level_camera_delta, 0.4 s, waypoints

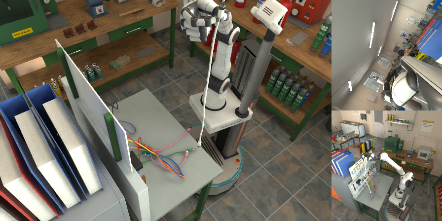R 159 407 666, 57 -25 -78, -81 -1 -59, 0, tips 24 58 155, 26 77 156, 10 64 89, -15 61 80, -31 60 72. Base. Camera 1409, 1 77 64, 100 -1 0

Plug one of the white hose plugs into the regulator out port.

R500500501500500500500t502515492i503487492m500500501r500500500l501499500 B500500500
